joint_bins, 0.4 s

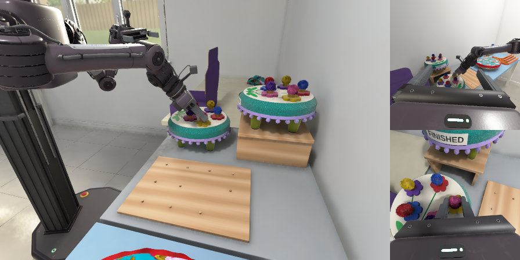R joints 76 49 -83 95 -50 -33 -64, 655 -202 144, 66 5 -75, 8 -100 0, 29. L joints 15 25 18 140 -74 -4 -113, 444 92 403, 56 -83 -7, -83 -55 -12, 110. Torso joints 704. Base. Camera 564 -860 414, 8 89 -44, 99 -10 -2

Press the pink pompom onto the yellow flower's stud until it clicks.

128 128 129 129 127 128 128 36 128 128 128 128 128 128 128 255 128 128 128 128
